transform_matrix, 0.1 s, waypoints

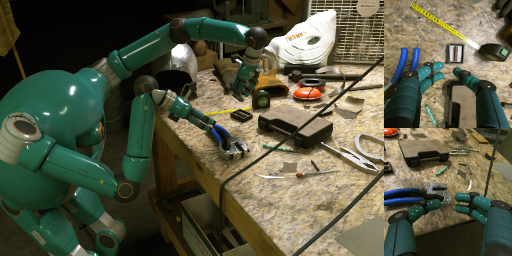R 551 73 126, 76 30 -58, 51 -83 23, 23, tips 0 -20 130, 12 19 130, -12 20 130. L 590 328 120, -21 21 -96, 51 86 7, 17, tips 0 18 145, 12 -16 146, -12 -16 146. Camera 884 -951 711, -32 82 -48, 94 34 -4
right matrix: 0.413 0.509 0.756 0.551 0.468 -0.830 0.303 0.073 0.781 0.228 -0.581 0.126; gripper: 0.023; thumb: 0.000 -0.020 0.130; index: 0.012 0.019 0.130; middle: -0.012 0.020 0.130
left matrix: -0.832 0.513 -0.210 0.590 0.475 0.855 0.206 0.328 0.285 0.072 -0.956 0.120; gripper: 0.017; thumb: 0.000 0.018 0.145; index: 0.012 -0.016 0.146; middle: -0.012 -0.016 0.146

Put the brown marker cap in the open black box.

right matrix: 0.421 0.501 0.756 0.551 0.465 -0.835 0.294 0.073 0.779 0.228 -0.585 0.125; thumb: 0.000 -0.021 0.129
left matrix: -0.831 0.516 -0.208 0.592 0.478 0.854 0.204 0.321 0.283 0.070 -0.956 0.126; gripper: 0.016; thumb: 0.000 0.017 0.145; middle: -0.012 -0.015 0.146
